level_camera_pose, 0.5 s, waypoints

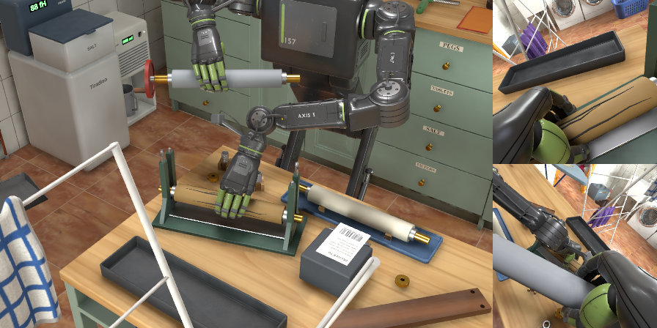R -58 734 1352, 25 97 0, 0 0 -100, 30, tips 15 25 124, 20 71 125, 4 69 125, -13 67 122, -27 72 109. L -53 952 1139, -22 97 6, 30 0 96, 33, tips 15 -23 124, 21 -72 126, 4 -70 125, -13 -71 122, -28 -73 109. Base. Camera 1011, 0 59 81, 100 0 0
R486684588525597500500500400030t500500500i500500500m500500500r500500500l500500500 L487738535478597506530500596033t500500500i500500500m500500500r500500500l500500500 B500500500

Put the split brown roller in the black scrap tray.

R486683588525597500500500400015t501533488i501479493m500492497r501495499l502497500 L487719535478597506529501596018t503465487i499521494m500510497r500504499l500504500
